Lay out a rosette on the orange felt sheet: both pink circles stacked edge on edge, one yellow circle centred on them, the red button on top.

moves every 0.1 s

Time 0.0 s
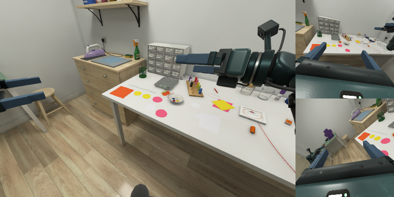C535 R524525323426515566565542563110e610576275 L416541319573510568568503427110e387598241

hold
B503501498
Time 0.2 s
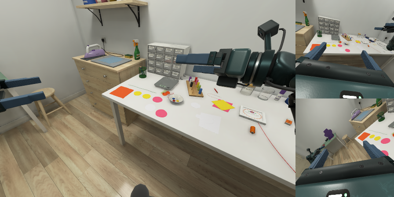C535 R524525323426515566565542563110e610576275 L416541319573510568568503427110e387598241

B512504491
B525507482
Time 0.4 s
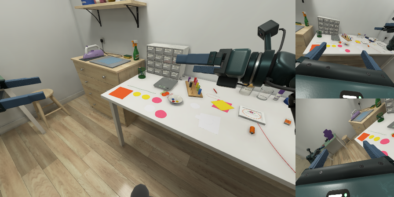C535 R524525323426515566565542563110e610576275 L416541319573510568568503427110e387598240

B538510473
B548513465
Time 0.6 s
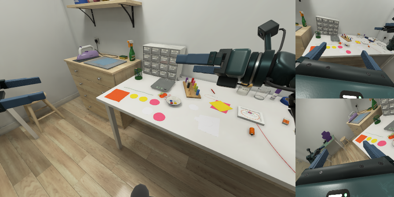C535 R524525323426515566565542563110e610576274 L416541319573510568568503427110e387598237

B556515459
B561516456
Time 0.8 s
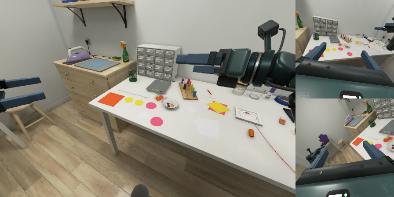C535 R524525323426515566565542563110e610576274 L416541319573510568568503427110e388598236

B564517454
B563517454
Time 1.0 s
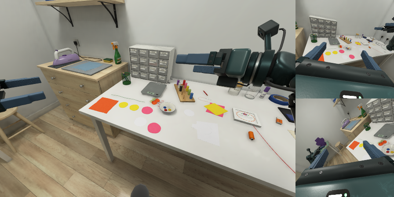C535 R524525323426515566565542563110e610576273 L416541319573511568568503427110e388598236

B560516456
B555514459
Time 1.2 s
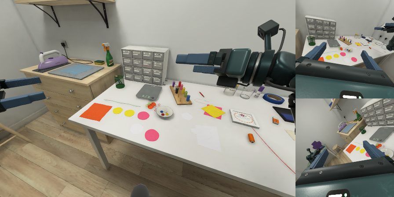C535 R524525323426515566565542563110e610576275 L416541319573510568568503427110e387598241

B547512465
B537510473
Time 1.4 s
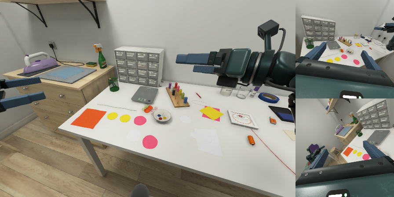C536 R524525323426515566565542563110e610576274 L416541319573511568568503427110e387598238

B524507482
B512504491
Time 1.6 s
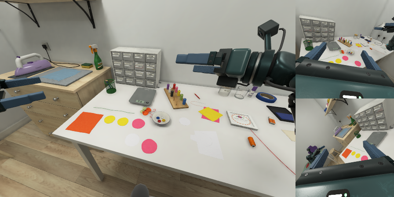C536 R524525323426516566565542563110e610576274 L416541319573511568568503426110e387598240

hold
hold
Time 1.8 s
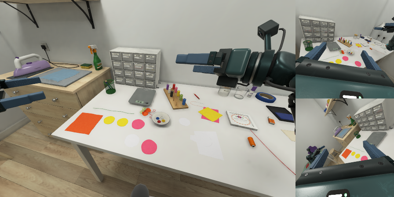C535 R524525323426515566565542563110e610576275 L416541319573510568568503427110e387598241

hold
hold
hold
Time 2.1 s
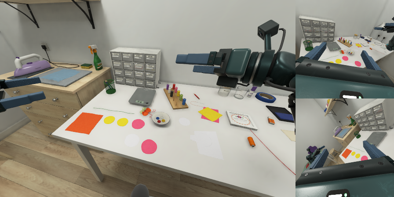C535 R524525323426515566565542563110e610576275 L416541319573510568568503427110e387598241

R508511504496503496500 L511510501495497502476
R516523508491507492500 L523520502489494504500
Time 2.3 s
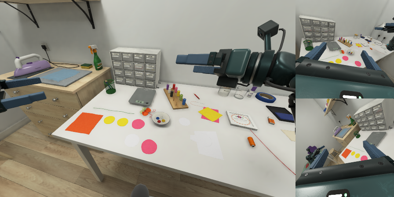C535 R524525323427516566565542563110e610575274 L417541319572511568568503427110e387598240

R522530510488509490500 L531526503486492505500
R523532511488509489500 L532529503484491506500
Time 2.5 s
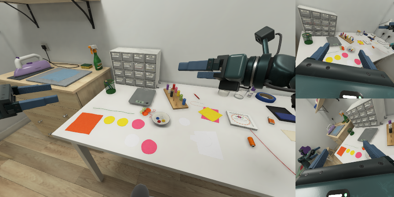C535 R528531326432526569572542555110e613574272 L422546320568520570572498430092e385597238

R523532511487509489500 L533531503484491506500e491491499
R523531511487509489500 L534531502484491506500e492488507
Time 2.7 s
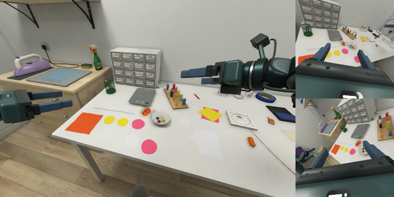C535 R534539329441540570580540545110e615572270 L431554321561534572578493437086e383595237

R523531510488510489500 L534531502484491506500e493486515
R524531510488510489500 L533530501483491506500e495486523
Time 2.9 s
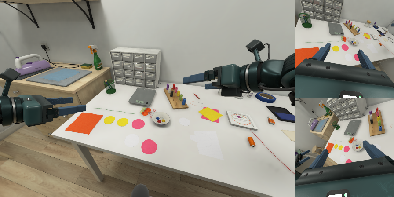C535 R539546331449550570586537535110e617570269 L438561321555544571582489443086e382593240

R524531509488509489500 L534530501483491506500e501489532
R524530509488509489500 L534530501484491506500e510493540
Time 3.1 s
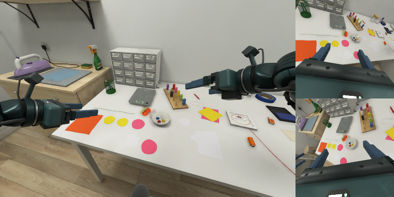C535 R542551333456558569590534528110e618568268 L443565321550552569585487449086e382590246

R523531509487509489500 L534530500484491506500e519498544
R523531509487509489500 L534530500483491506500e527501545
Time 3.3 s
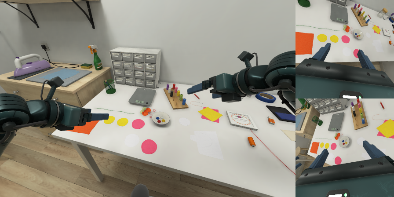C535 R549558335468569565594528518110e618567269 L452573322541564565590485458086e385590255

R524530509488509489500 L534530500483491506500e532501543
R524530508488510489500 L535530499483492506500e527493540
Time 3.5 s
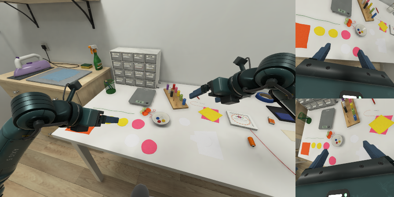C535 R552563336475575561597523511110e617567270 L458578322535571561592485464086e392590264

R523529508488510489500 L535530499483492506500e521483539
R523529507488509489500 L534529499483491506500e520478538
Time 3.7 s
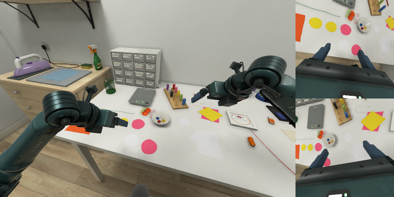C535 R558571339488583554599514500110e616567272 L466585322527581551595485474086e396587272

R523528507488508489500 L534529499483491506500e523478536
R521525506489508491500e496497507 L534529498484491506500e525477533
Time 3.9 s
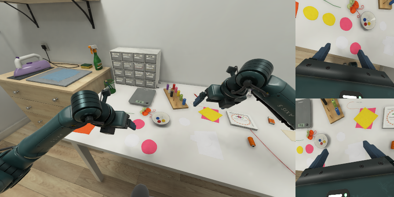C535 R563577340498588547600506494110e615567273 L473591322520588543597487482086e401582280

R513515504493505494500e499496504 L534529498484492506500e528476531
L534528497483492506500e531476529
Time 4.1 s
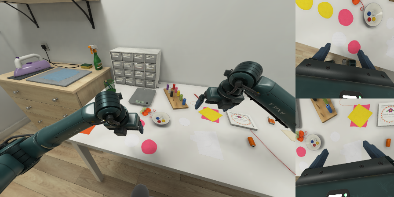C535 R566581341504590542599501489110e615566274 L479596321515592536599489488086e407577287

L535527497483491505500e534477526
L534526498484491505500e536479522
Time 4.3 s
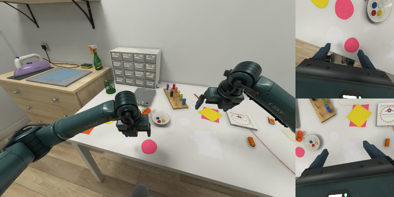C535 R567581341505591542599500489110e614566275 L488603321507597522600493497086e414572292

L531525498485492505500e538488516
L527522498488493505500
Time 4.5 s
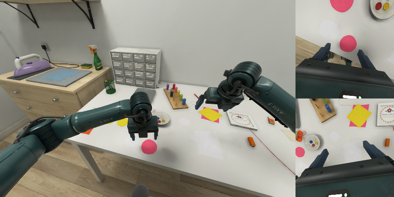C535 R566581341505591542599500489110e614566275 L494609321502599512600497504086e422569296

L517517499493496502500
L506512499
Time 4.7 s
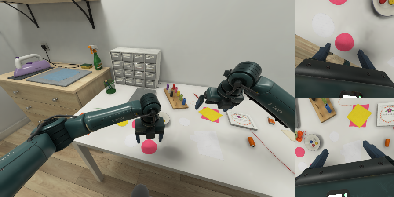C535 R566581341505591542599500489110e614566274 L498613320499600506600500508086e427570297

L500506500
L500502500500500500500
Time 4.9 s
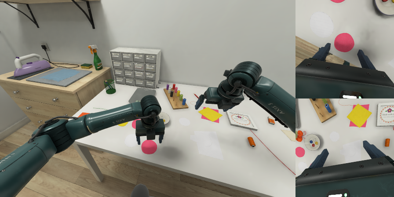C535 R566581341505591542599500489110e615566275 L499614320500600505600500508086e427571297

hold
hold
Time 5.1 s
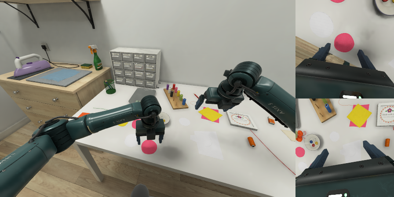C535 R566581341505591542599500489110e615566275 L499614320499600505600500508086e428571297

L498508503
L497516505
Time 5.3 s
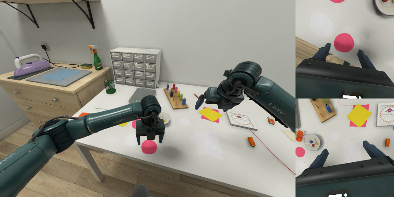C535 R566581341505591542599500489110e615566274 L499615321499600505600500508086e427572297

L497521504
L498520502
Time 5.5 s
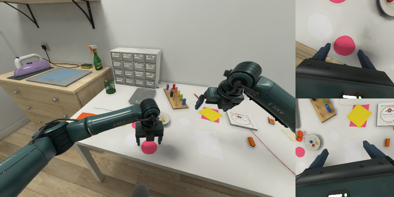C535 R566581341505591542599500489110e615566274 L498620322499600505600500508086e427573296

L499516501
L500512500
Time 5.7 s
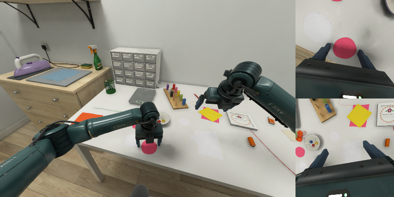C535 R566581341505591542599500489110e615566274 L498623322499600505600500508086e427575295

L500507500
hold
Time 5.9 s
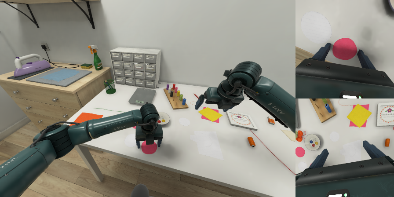C535 R566581341505591542599500489110e615566275 L498625322499600505600500508086e427575295

hold
L500502500500500500479
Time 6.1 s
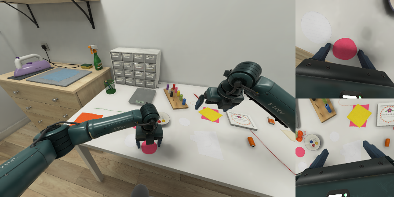C535 R566581341505591542599500489110e615566275 L498625322499600505600500508086e427575295

hold
hold
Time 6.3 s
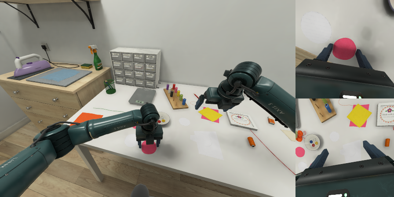C535 R566581341505591542599500489110e615566275 L498625322499600505600500508068e427575295

hold
L500502500497500499500
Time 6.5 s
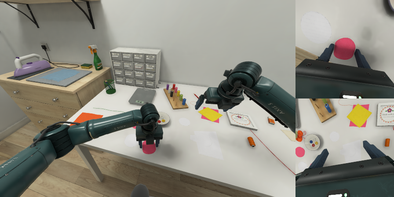C535 R566581341505591542599500489110e615566275 L498625322499600505600500508066e427575295

L500503500495500499500
L500503500496500499500
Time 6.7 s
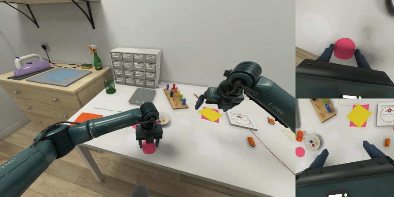C535 R566581341505591542599500489110e615566275 L498625322500600501600500508065e427575295

hold
hold
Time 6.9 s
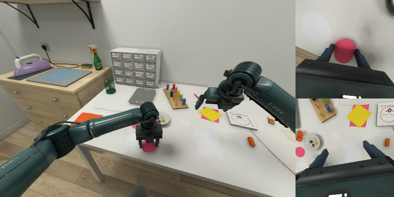C535 R566581341505591542599500489110e615566275 L498625322500600500600500508065e428575295

hold
L498494501
L495485502500499500500
